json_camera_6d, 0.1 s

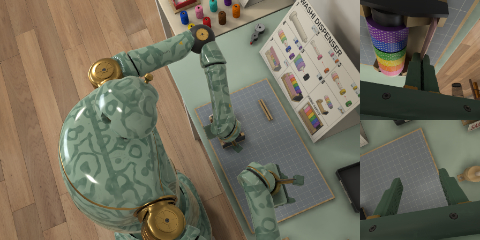R 311 202 1254, 58 24 78, 20 89 -42, 58. L 133 23 1533, -4 0 100, -92 39 -3, 2. Base. Camera 1469, -13 -40 -91
{"right": {"position": [0.311, 0.202, 1.254], "rotation": [0.793, -0.397, -0.462, 0.200, 0.886, -0.418], "gripper": 0.058}, "left": {"position": [0.133, 0.023, 1.533], "rotation": [0.386, 0.922, 0.013, -0.922, 0.386, -0.034], "gripper": 0.002}, "base": [0.000, 0.000, 0.000]}

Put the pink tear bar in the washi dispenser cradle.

{"right": {"position": [0.311, 0.202, 1.254], "rotation": [0.793, -0.397, -0.462, 0.200, 0.886, -0.417], "gripper": 0.058}, "left": {"position": [0.134, 0.026, 1.535], "rotation": [0.388, 0.921, 0.036, -0.921, 0.389, -0.031], "gripper": 0.000}, "base": [0.000, 0.000, 0.000]}
